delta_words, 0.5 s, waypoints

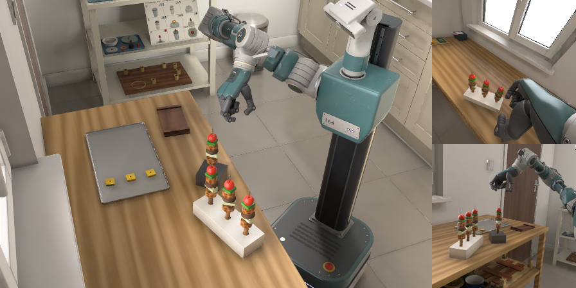R 84 778 1066, 22 94 -27, -77 -1 -64, 22, tips 16 21 106, 17 73 108, 6 44 74, -10 41 65, -22 40 59. Base. Camera 1820, 1 63 78, 100 -2 0

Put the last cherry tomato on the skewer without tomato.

R right 2 up 2 away 2 tipaway 1 ccw 1 open 1t500500500i500500500m500500500r500500501l500500500 B500500501
